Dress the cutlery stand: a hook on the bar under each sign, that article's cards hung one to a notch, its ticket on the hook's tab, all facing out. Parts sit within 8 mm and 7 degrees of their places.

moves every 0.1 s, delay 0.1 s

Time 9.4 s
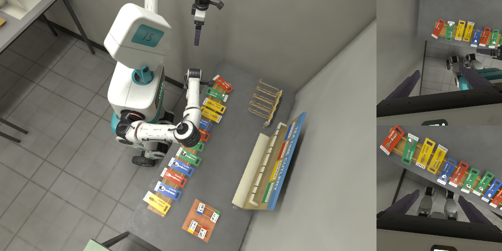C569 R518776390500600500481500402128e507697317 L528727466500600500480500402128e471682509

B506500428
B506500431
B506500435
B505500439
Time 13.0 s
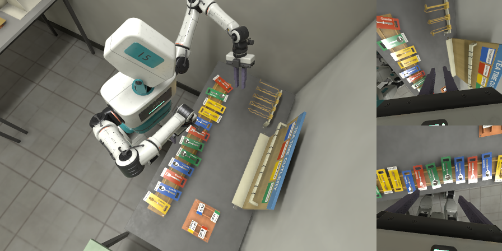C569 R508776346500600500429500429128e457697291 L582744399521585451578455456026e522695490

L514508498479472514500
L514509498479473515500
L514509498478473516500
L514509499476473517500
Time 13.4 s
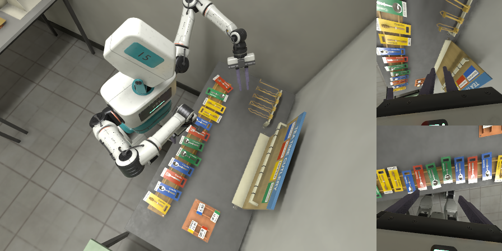C569 R508776346500600500429500429128e457697291 L588748398527572436595470506026e517698493

L514508500475473519500
L514508500475474520500
L514509500475474521500
L514510500474474522500
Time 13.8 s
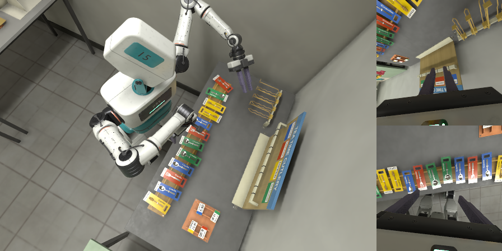C569 R508776346500600500429500429128e457697291 L594752397536555425587510549026e513702496

L513510501474475523500
L513511502474475523500
L513511503474476523500
L513512503474477524500
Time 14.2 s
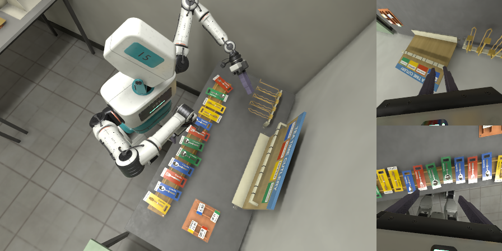C569 R508776346500600500429500429128e457697291 L600756398549539422551559562026e514707498

L513513503474478525500
L513514503475479525500
L512514503476480525500
L511515503476480524500
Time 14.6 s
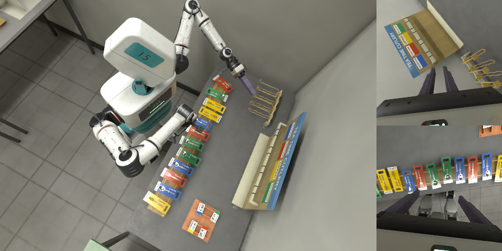C569 R508776346500600500429500429128e457697291 L606762399561531427503591541026e517716501

L511515502476481524500
L510516502477482524500
L510517502478483524500
L509517502478483524500
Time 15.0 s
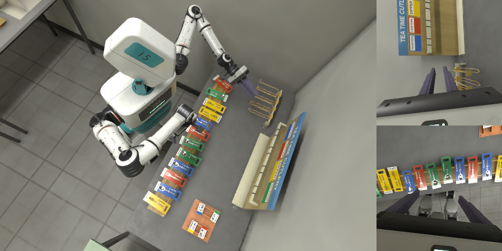C569 R508776346500600500429500429128e457697291 L611769400569531435461592502026e520727502

L509517502478483523500
L509518501479483523500
L510518500480483522500
L510519500481482522500
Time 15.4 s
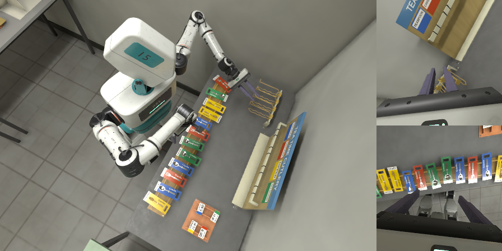C569 R508776346500600500429500429128e457697291 L615777400573537442436567462026e525735501

L509519499482482521500e516515494
L509519499483482520500e517513493
L509519499484482520500e519508491
L509519498485482519500e521506489
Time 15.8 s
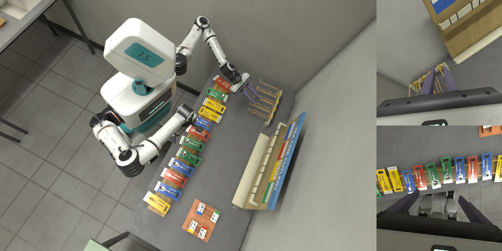C569 R508776346500600500429500429128e457697291 L619785400574546451435530430026e532741498

L509519498487481518500e523503488
L508518499489482516500
L504511499493489509500
L501504500
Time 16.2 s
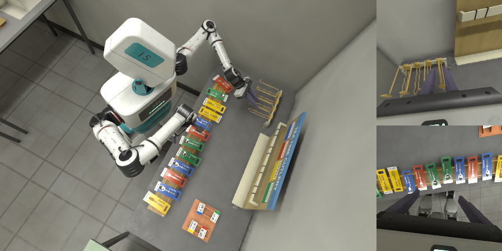C569 R508776346500600500429500429128e457697291 L623793399573557461452501412026e542743493

hold
hold
hold
R502500500514517503460 L507506496
R504499500528534506460 L514513493
